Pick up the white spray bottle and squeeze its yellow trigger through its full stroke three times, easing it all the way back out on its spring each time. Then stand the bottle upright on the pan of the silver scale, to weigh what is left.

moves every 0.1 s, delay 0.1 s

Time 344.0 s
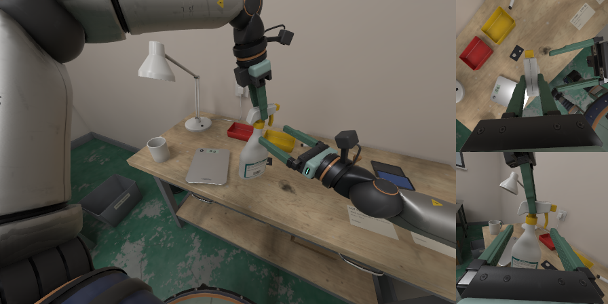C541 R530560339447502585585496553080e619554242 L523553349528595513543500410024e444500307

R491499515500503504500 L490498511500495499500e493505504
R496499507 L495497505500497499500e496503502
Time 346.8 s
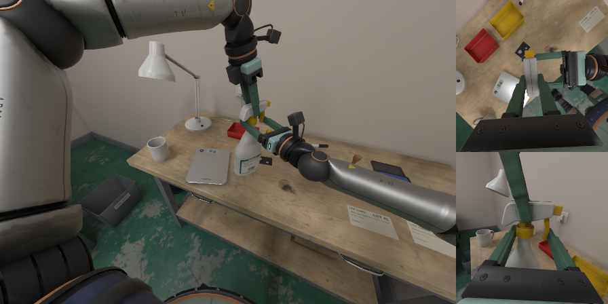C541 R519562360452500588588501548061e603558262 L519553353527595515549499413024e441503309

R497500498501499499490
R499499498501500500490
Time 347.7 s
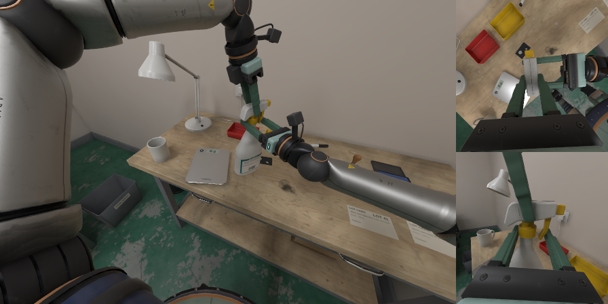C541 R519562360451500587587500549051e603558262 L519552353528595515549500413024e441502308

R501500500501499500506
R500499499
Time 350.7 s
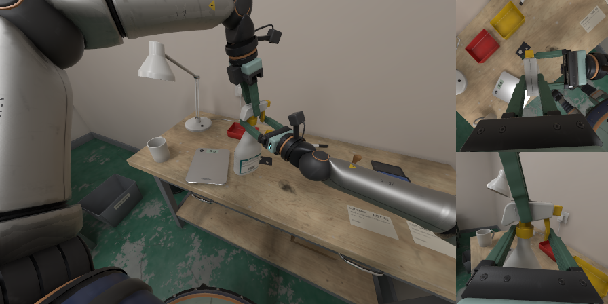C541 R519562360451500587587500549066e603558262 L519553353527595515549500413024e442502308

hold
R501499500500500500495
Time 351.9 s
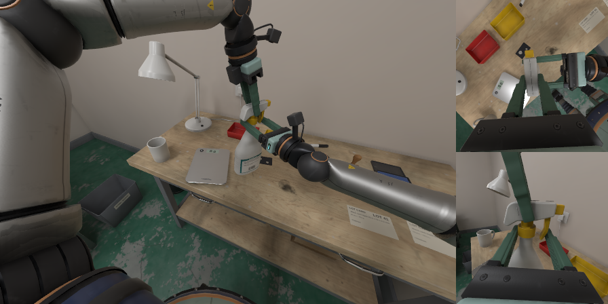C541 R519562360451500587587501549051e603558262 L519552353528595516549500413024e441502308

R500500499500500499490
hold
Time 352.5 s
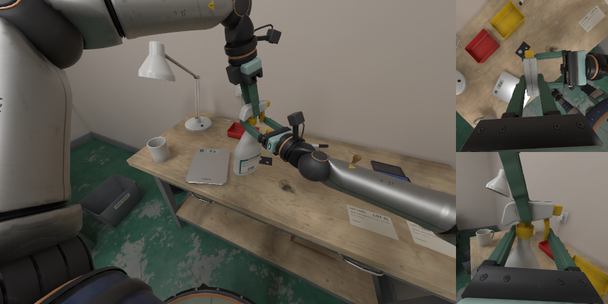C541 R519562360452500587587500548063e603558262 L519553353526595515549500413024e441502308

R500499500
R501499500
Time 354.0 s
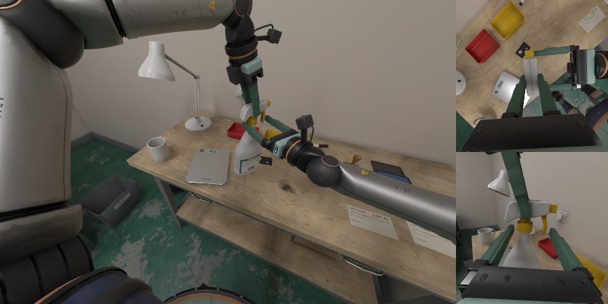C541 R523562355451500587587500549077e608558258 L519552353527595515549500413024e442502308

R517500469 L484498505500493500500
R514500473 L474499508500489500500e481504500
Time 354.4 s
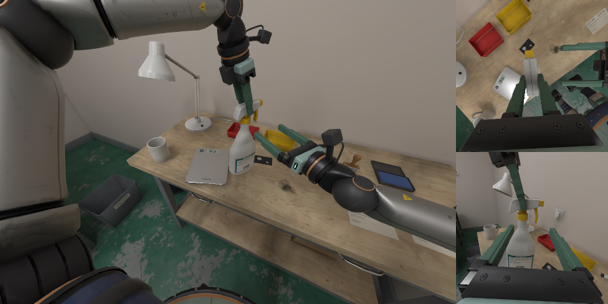C541 R530562342451501587587500549077e617558247 L513553356525595518557500418024e437503308

R506500489 L466499511500485500500e476508499
R503500494 L465499511500485499500
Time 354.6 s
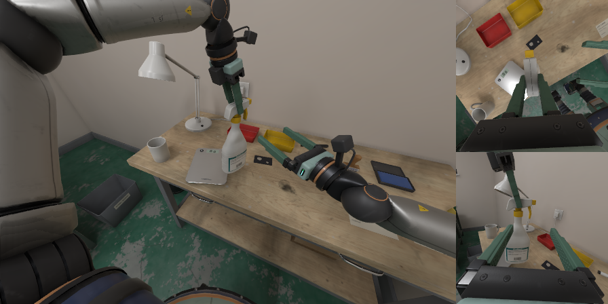C541 R532562338451500587587500549080e619559243 L505554358523595521566500425024e431505308

R501500498 L464500511500485500500e478509498
L464501512500484500500e479510499
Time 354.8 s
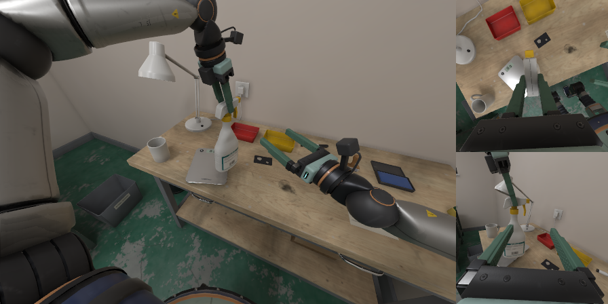C541 R533562336451500587587500549080e619559242 L498554361521595523574500433024e426507308

L466501511500485500500e481509498
L472504508500488500500e484510499
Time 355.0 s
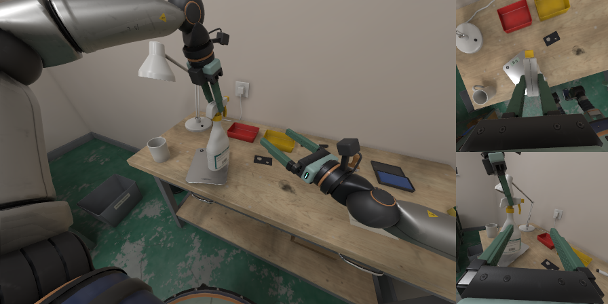C541 R533562336451500587587500549080e620559242 L490555364517595526582501443024e422509308

L479508506501491500500e487512501
L489510503501495500500
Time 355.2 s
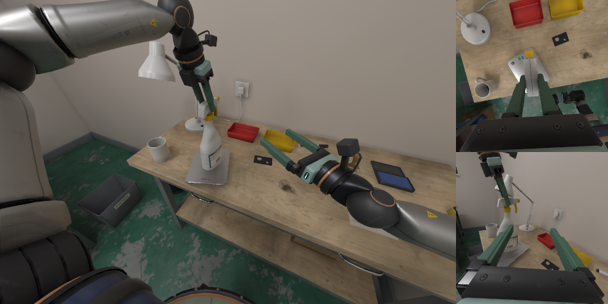C541 R533562336451500587587500549080e620559242 L483556366515595527587501451024e418511307

L495509501
L499507499
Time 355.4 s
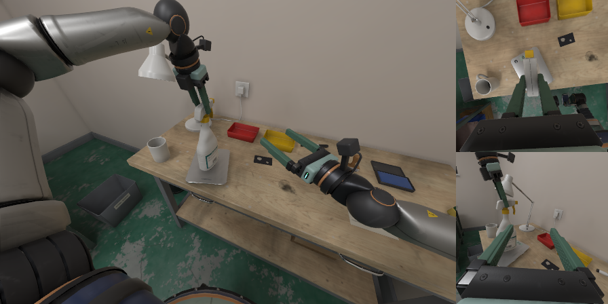C541 R533562336451500587587500549080e620559242 L480559367513595529589501455024e416513307

L500506499
L500505499
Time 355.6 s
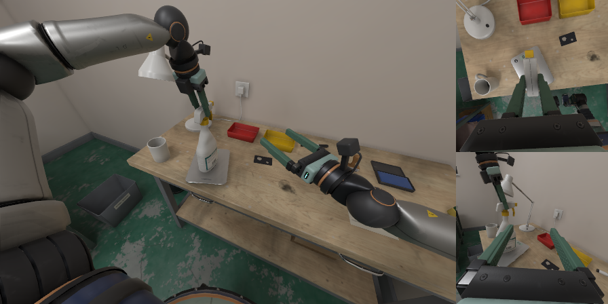C541 R533562336451500587587500549080e620559242 L480561367513595529589501455024e415514308

L500503499
L500502499
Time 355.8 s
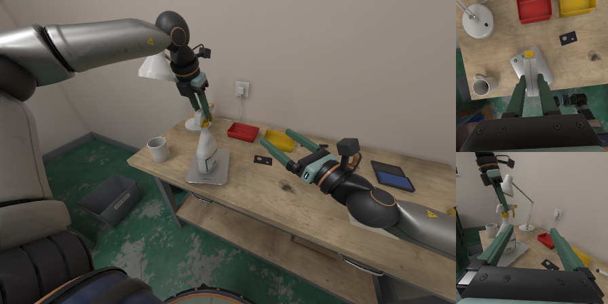C541 R533562336451500587587500549080e620559242 L480563367513595529589501455024e415515308

L500503500
L500504500
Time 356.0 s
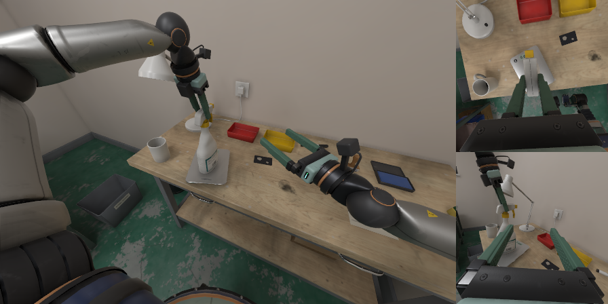C541 R533562336451500587587500549080e620559242 L480563367513595529589501455024e415515308

R500500500
hold
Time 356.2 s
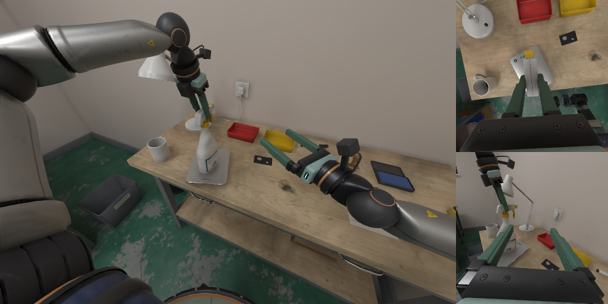C541 R533562337451500587587500549080e620559242 L480563367513595529589501455024e415515308

hold
hold
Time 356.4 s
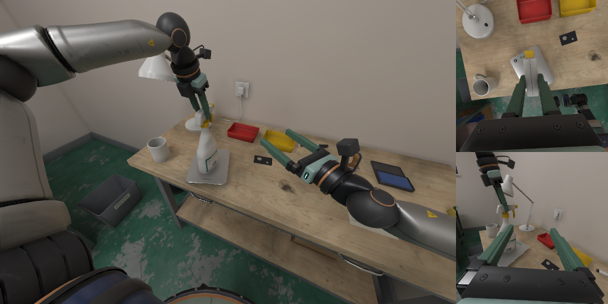C541 R533562336451500587587500549080e620559242 L480563367513595529589501455024e415515308

hold
R500500501
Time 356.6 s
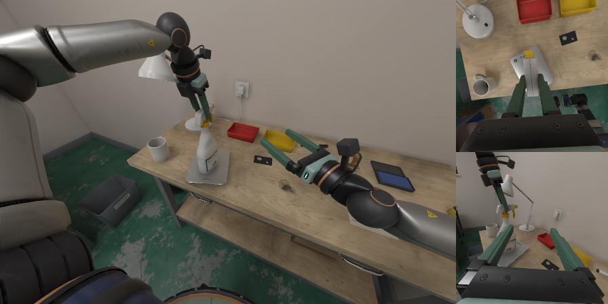C541 R533562336451500587587500549080e620559242 L480563367513595529589501455024e415515308

R501500502
hold
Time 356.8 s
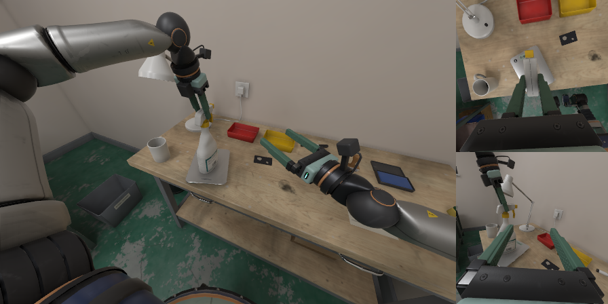C541 R533562337451500587587500549080e620559242 L480563367513595529589501455024e415515308

hold
hold
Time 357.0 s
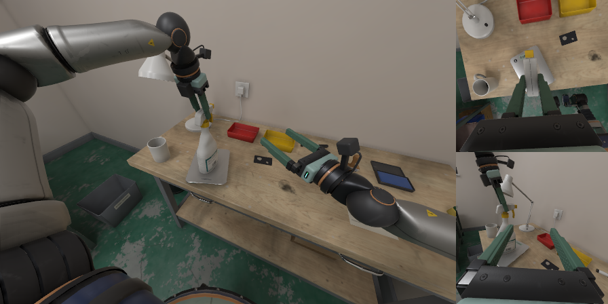C541 R533562337451500587587500549080e620559242 L480563367513595529589501455024e415515308

L499506500499500500524
hold
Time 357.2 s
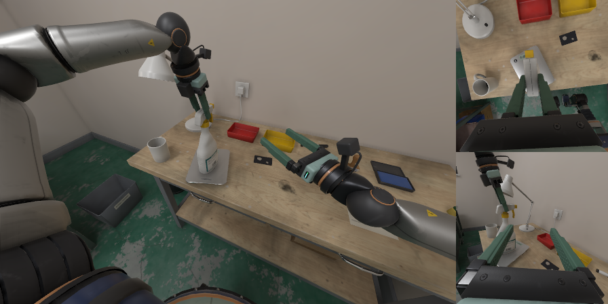C541 R533562337451500587587500549080e620559242 L480563367513595529589501455024e415515308

L500505500500500500500
L500501500
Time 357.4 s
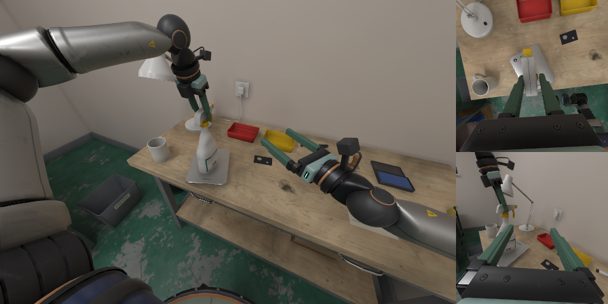C541 R533562337451500587587500549080e620559242 L480564367513595528589501455035e415515308

hold
hold
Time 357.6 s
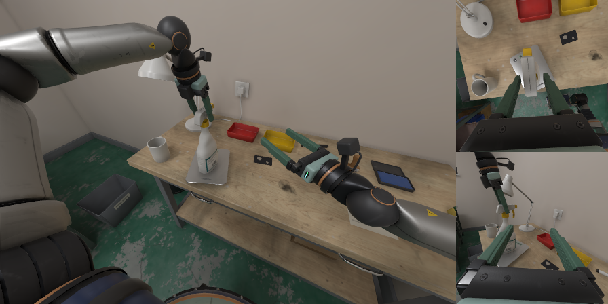C541 R533562337451500587587500549080e620559242 L480564367513595528589501455048e414516308

L499494499500500500516
L499484497
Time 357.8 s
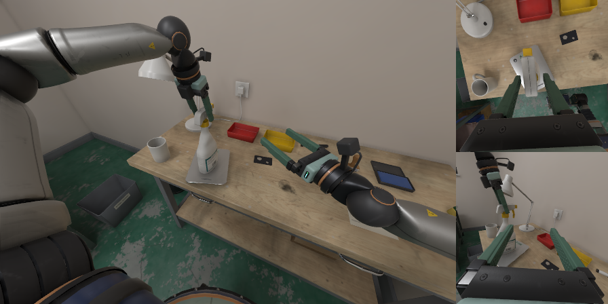C541 R533562337451500587587500549080e620559242 L480564367513595529589501455048e414516308

L498471495500500500522
L497459492
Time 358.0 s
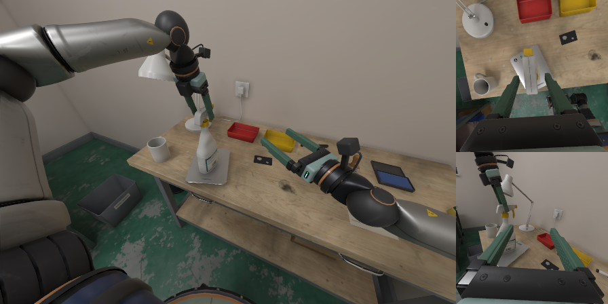C541 R533562337451500587587500549080e620559242 L480561366513595529589501455059e415515308

L496456492500500500509
L497461492
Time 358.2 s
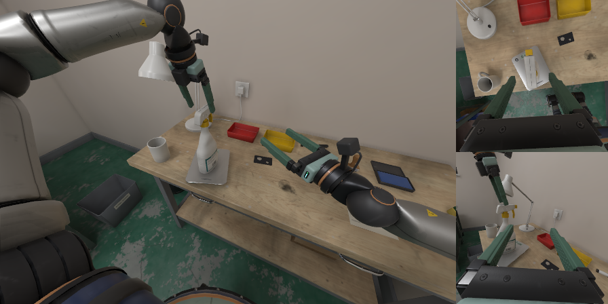C541 R533562337451500587587500549080e620559242 L479552365513595529589501455072e415512306

L497469494500500500503e506487493
L499478496
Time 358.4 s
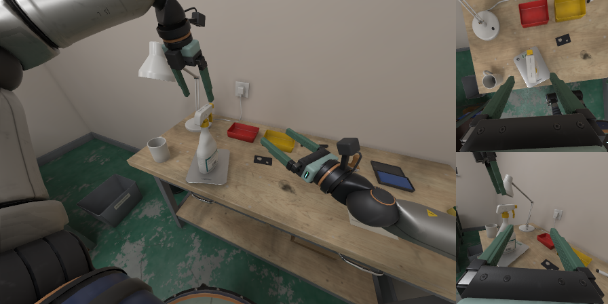C541 R533562337451500587587500549080e620559242 L478543363513595529589501455077e416510305

L499486498
hold
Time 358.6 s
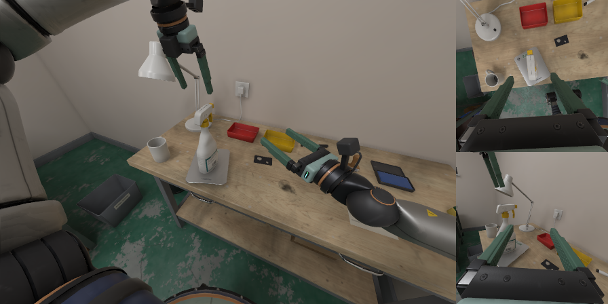C541 R533562337451500587587500549080e620559242 L478538362513595529589501455080e417507304

hold
hold
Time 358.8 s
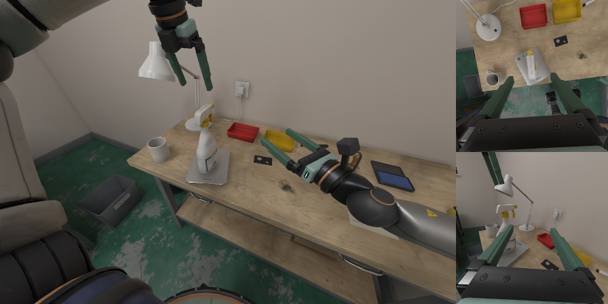C541 R533562337451500587587500549080e620559242 L478537362514595529589501455080e418507304

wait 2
L499501501
hold
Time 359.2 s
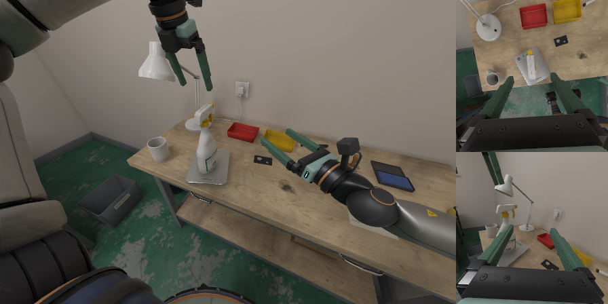C541 R533562337451500587587500549080e620559242 L478537362513595529589501455080e418507304

hold
hold
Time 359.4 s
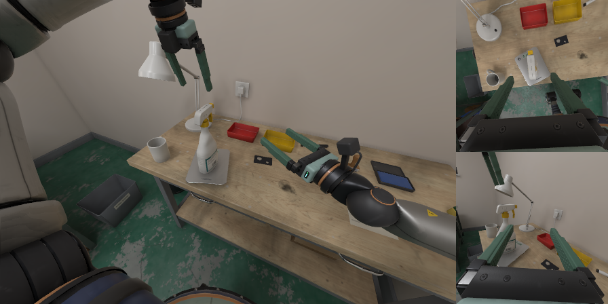C541 R533562337451500587587500549080e620559242 L477537362513595529589501455080e418507304

hold
hold
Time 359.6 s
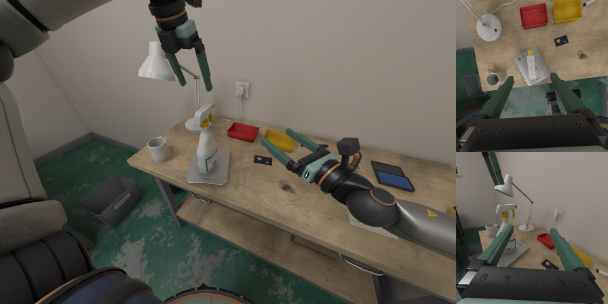C541 R533562337451500587587500549080e620559242 L477537362513595529589501455080e418507304

hold
hold
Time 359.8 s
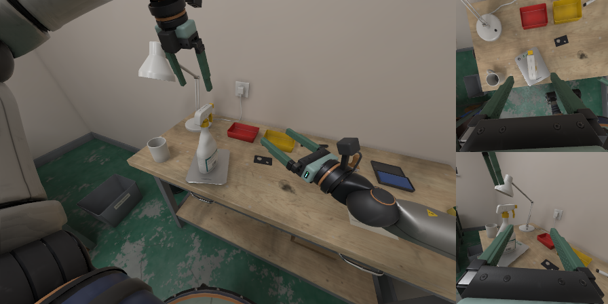C541 R533562337451500587587500549080e620559242 L477537362513595529589501455080e418507304

hold
hold
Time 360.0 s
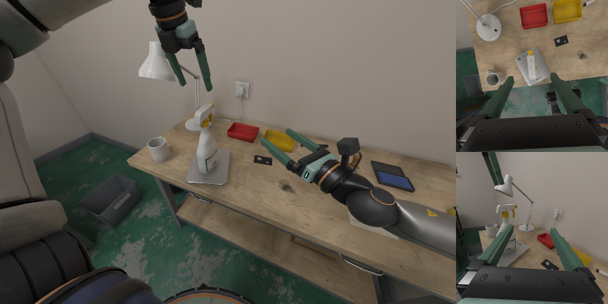C541 R533562337451500587587500549080e620559242 L477537362513595529589501455080e418507304

done
